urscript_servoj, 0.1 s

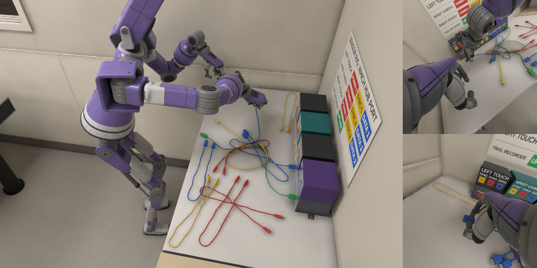R joints 108 17 -108 82 -134 54 -73, 620 27 85, 9 31 -95, 97 -25 1, 4, tips 19 33 107, 18 60 108, 7 44 63, -10 42 56. L joints 41 25 -1 133 49 -104 10, 421 153 169, -2 -17 -98, -89 45 -6, 14, tips 17 -26 107, 17 -68 108, 6 -43 74, -10 -40 66. Torso joints 467. Base. Camera 304 -1153 1041, 2 72 -69, 100 -6 -3
servoj([1.8893, 0.2952, -1.8782, 1.4282, -2.3339, 0.9494, -1.2715]) # right
rq_move(244) # right
set_thumb([0.019, 0.033, 0.107]) # right
set_index([0.018, 0.060, 0.108]) # right
set_middle([0.007, 0.044, 0.063]) # right
set_ring([-0.010, 0.042, 0.056]) # right
servoj([0.7122, 0.4279, -0.0087, 2.3284, 0.8587, -1.8205, 0.1751]) # left
rq_move(217) # left
set_thumb([0.017, -0.026, 0.107]) # left
set_index([0.017, -0.068, 0.108]) # left
set_middle([0.006, -0.043, 0.074]) # left
set_ring([-0.010, -0.040, 0.066]) # left
set_torso([0.467])
set_base([0.000, 0.000, 0.0000])

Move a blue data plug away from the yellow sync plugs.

servoj([1.8428, 0.2048, -1.8881, 1.3144, -2.2964, 0.8023, -1.4303]) # right
rq_move(255) # right
set_thumb([0.019, 0.044, 0.101]) # right
set_index([0.021, 0.048, 0.101]) # right
set_middle([0.007, 0.045, 0.062]) # right
set_ring([-0.010, 0.042, 0.055]) # right
rq_move(218) # left
set_thumb([0.017, -0.026, 0.106]) # left
set_middle([0.006, -0.044, 0.074]) # left
set_ring([-0.010, -0.040, 0.065]) # left
